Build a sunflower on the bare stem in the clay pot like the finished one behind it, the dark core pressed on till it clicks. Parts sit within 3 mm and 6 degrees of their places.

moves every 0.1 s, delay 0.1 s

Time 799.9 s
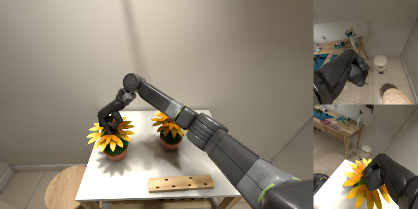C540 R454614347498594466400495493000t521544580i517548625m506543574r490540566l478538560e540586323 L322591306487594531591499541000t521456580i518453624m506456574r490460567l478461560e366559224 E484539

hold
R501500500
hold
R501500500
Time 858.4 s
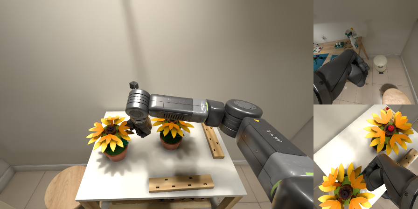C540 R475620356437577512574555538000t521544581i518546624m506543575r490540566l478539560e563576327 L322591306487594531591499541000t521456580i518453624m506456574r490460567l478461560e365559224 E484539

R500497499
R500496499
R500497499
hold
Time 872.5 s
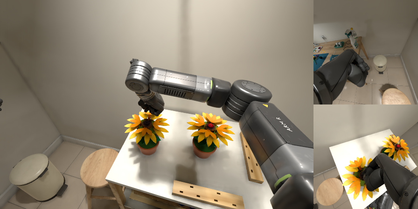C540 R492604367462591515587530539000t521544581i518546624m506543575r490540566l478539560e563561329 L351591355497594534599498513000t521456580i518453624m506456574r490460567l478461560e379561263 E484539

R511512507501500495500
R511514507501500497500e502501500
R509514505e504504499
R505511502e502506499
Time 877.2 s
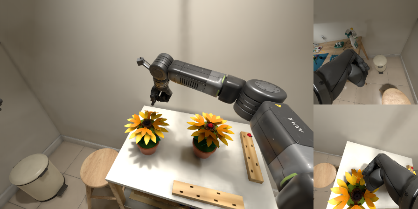C540 R498608384464591480545536582000t521544581i518546624m506543575r490540566l478539560e571561328 L351591355497594534599498513000t521456580i518453624m506456574r490460567l478461560e379560263 E484539

R500505510497482501500
R501505510497482501500
R501506510497483500500
R501506508497485500500
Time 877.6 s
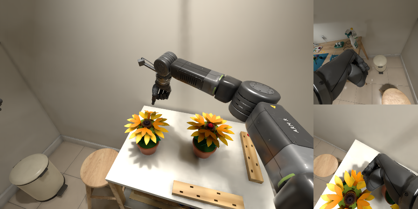C540 R498610388470589467523541588000t521544581i518546624m506543575r490540566l478539560e567562329 L351591355497594534599498513000t521456580i518453624m506456574r490460567l478461560e379560263 E484539

R501506505497488500500
R501506504498491500500
R501508504499494500500
R501511504500497500500
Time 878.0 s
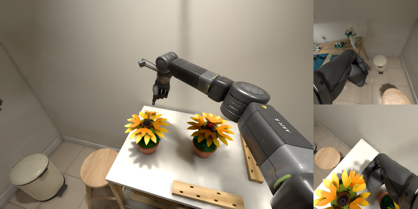C540 R499613391477588458507545589000t521544581i518546624m506543575r490540566l478539560e562563329 L351591355497594534599498513000t521456580i518453624m506456574r490460567l478461560e379560263 E484539

R501513503e493502500
R501509501
hold
hold
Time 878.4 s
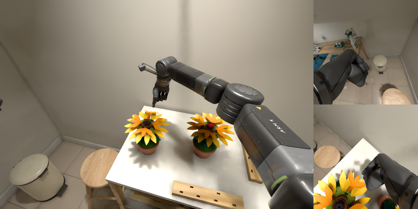C540 R499618392478588457504545589000t521544581i518546624m506543575r490540566l478539560e559564329 L351591355497594534599498513000t521456580i518453624m506456574r490460567l478461560e379561263 E484539

hold
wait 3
R501505498
R501512497
R501516495
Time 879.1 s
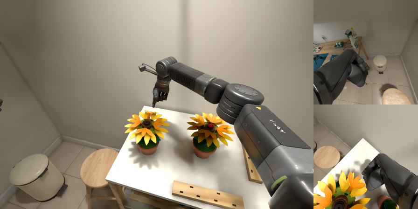C540 R499618392478588457504545589000t521544581i518546624m506543575r490540566l478539560e559564329 L351591355497594534599498513000t521456580i518453624m506456574r490460567l478461560e379561263 E484539

R500514495
R500512495
R500509495
R500506494
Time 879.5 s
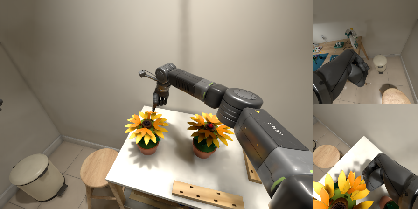C540 R498625391478588457504545589000t521544581i518546624m506543575r490540566l478539560e560568329 L351591355497594534599498513000t521456580i518453624m506456574r490460567l478461560e379561263 E484539

R500503495
R500500496
R501498497
R501496498
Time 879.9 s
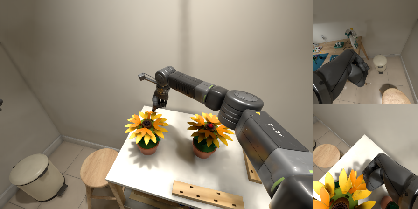C540 R498627389478588457504545589000t521544581i518546624m506543575r490540566l478539560e561569329 L351591355497594534599498513000t521456580i518453624m506456574r490460567l478461560e379561263 E484539

R501496499
R500496499
R499497499
R499496499
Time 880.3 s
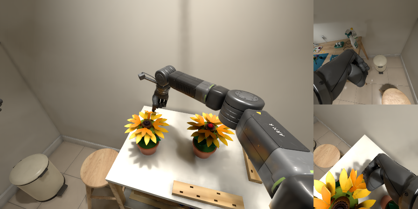C540 R498626389478588457504545589000t521544581i518546624m506543575r490540566l478539560e562569329 L351591355497594534599498513000t521456580i518453624m506456574r490460567l478461560e379561263 E484539

R499497499
R499497499
hold
R500498499
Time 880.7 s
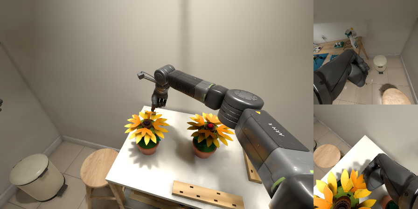C540 R497625389478588457504545589000t521544581i518546624m506543575r490540566l478539560e561568329 L351591355497594534599498513000t521456580i518453624m506456574r490460567l478461560e379561263 E484539

hold
hold
hold
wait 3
R502499500
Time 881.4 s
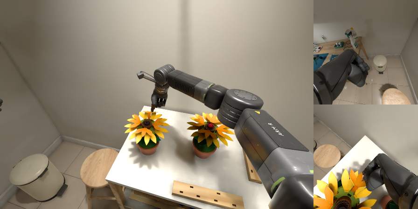C540 R497625389478588457504545589000t521544581i518546624m506543575r490540566l478539560e561568329 L351591355497594534599498513000t521456580i518453624m506456574r490460567l478461560e379561263 E484539

R503499501
R503499503
R503497504
R502492504
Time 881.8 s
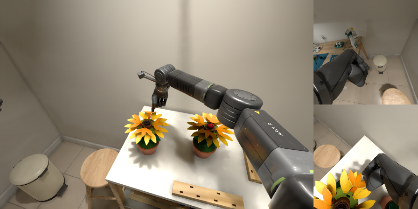C540 R497625390478588457504545589000t521544581i518546624m506543575r490540566l478539560e560568329 L351591355497594534599498513000t521456580i518453624m506456574r490460567l478461560e379561263 E484539

R501487503
R500480501
R499474499
R498470495
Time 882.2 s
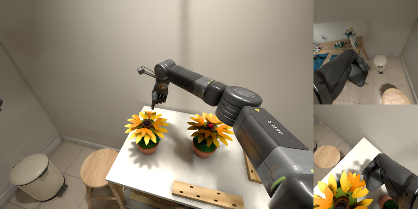C540 R497619392478588457504545589000t521544581i518546624m506543575r490540566l478539560e559566329 L351591355497594534599498513000t521456580i518453624m506456574r490460567l478461560e379561263 E484539

R498472492
R499481494
hold
hold
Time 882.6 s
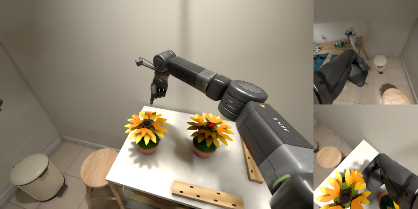C540 R496610390478588457505545589000t521544581i518546624m506543575r490540566l478539560e560562330 L351591355497594534599498513000t521456580i518453624m506456574r490460567l478461560e379561263 E484539

hold
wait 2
R501499498
hold
hold
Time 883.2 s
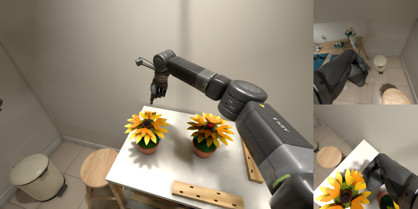C540 R496610390478588457504545589000t521544581i518546624m506543575r490540566l478539560e560562330 L351591355497594534599498513000t521456580i518453624m506456574r490460567l478461560e379561263 E484539

hold
R502499499 L502498500 B500500501
R505499499 L504498503500501500500 B500500503
R508499499500501500500 L507498506 B500500506
R512499499500502500500 L510499509500502500500 B500500509
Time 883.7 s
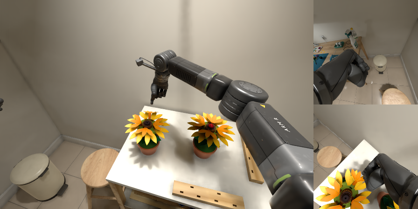C540 R497610390478588457504545589000t521544581i518546624m506543575r490540566l478539560e561562329 L352591356498594534599498512000t521456580i518453624m506456574r490460567l478461560e379561264 E484539

R516499499500503500500e512497499 L512498512500502500500 B500500512
R519499499500503500500 L514498514500503500500 B500500515
R521498499500504500500 L517498517500504500500 B500500518
R523499498500504500500 L519499518500504500500 B500500520
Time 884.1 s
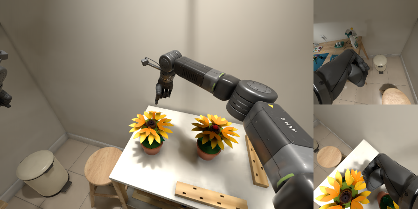C540 R503610390476588458508545589000t521544581i518546624m506543575r490540566l478539560e567561328 L357591361499594534600498509000t521456580i518453624m506456574r490460567l478461560e382560268 E484539

R524499498500504500500 L521498520501504501500 B500500521
R526499498500504500500 L522498521501504501500 B500500522
R527499497500505500500 L523499521500505500500 B500500523
R528499496500505500500 L524499521500505500500 B500500523
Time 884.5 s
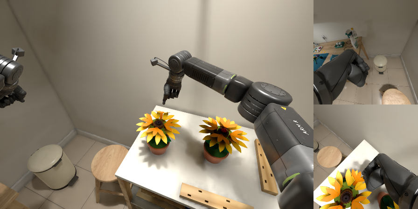C540 R513610389474588460513545588000t521544581i518546624m506543575r490540566l478539560e575562327 L365591370500594534600499503000t521456580i518453624m506456574r490460567l478461560e388560275 E484539

R527499496500505500500 L524498520500505500500 B500500523
R525499496500504500500 L523498519501505500500 B500500522
R523499496500504500500 L522499517501504500500 B500500521
R522499495500504500500 L521499516500504500500 B500500520
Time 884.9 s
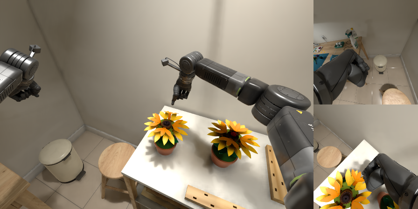C540 R523611388471588462519545587000t521544581i518546624m506543575r490540566l478539560e584562324 L374591378503594534600498495000t521456580i518453624m506456574r490460567l478461560e395559282 E484539

R520498495500504500500 L519499514500504500500 B500500518
R517499495500503500500e513498494 L516498512500503500500 B500500516
R514499496500502500500e509495497 L513499509500502500500 B500500513
R511499497500502500500e507498497 L511499507500502500500 B500500510
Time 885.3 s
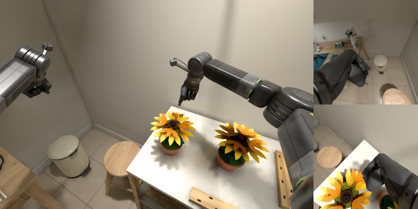C540 R531611387469588463524545586000t521544581i518546624m506543575r490540566l478539560e590562321 L382591384505594533600498491000t521456580i518453624m506456574r490460567l478461560e402558286 E484539

R508498498 L507499504 B500500507
L504498501
L501499499
R500499498
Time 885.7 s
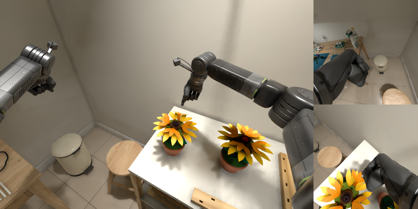C540 R533610386469588464525545586000t521544581i518546624m506543575r490540566l478539560e592561320 L385591386505594533599498489000t521456580i518453624m506456574r490460567l478461560e405557288 E484539

hold
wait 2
Rt500500502i499505502
Rt499499517i498519505m500501511
Rt497482538i498537505m499514534
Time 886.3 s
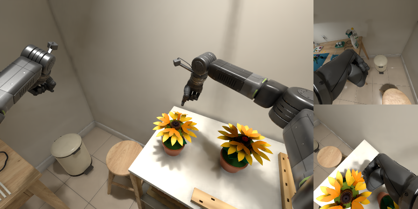C540 R534610386469588463525545586000t521544581i518546624m506543575r490540566l478539560e592561320 L385591386505594533599498489000t521456580i518453624m506456574r490460567l478461560e405557288 E484539

Rt495454540i502549500m499537546
Rt496450524i504537497m499557536l501500500
Rt497462505i507521496m501542516
Rt499482498i505510497m502528502
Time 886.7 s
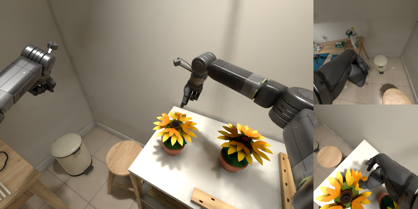C540 R534610386469588463525545586066t516506625i518596627m505577623r490540566l478539560e592561320 L384591386505594533599498489000t521456580i518453624m506456574r490460567l478461560e405557288 E484539

Ri504508498m501512500
hold
hold
R499499498499500500500
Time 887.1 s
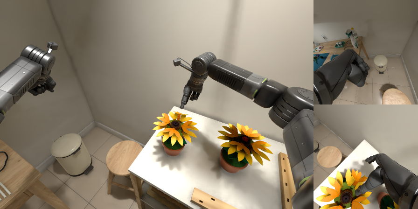C540 R534610386469588463525545586096t515488623i524605625m506606626r490540566l479539560e592561320 L384591386505594533599498489000t521456580i518453624m506456574r490460567l478461560e405557288 E484539

R498499497495501499500
R497499496490501498500
R495499495486501497500
R495499495485500497500
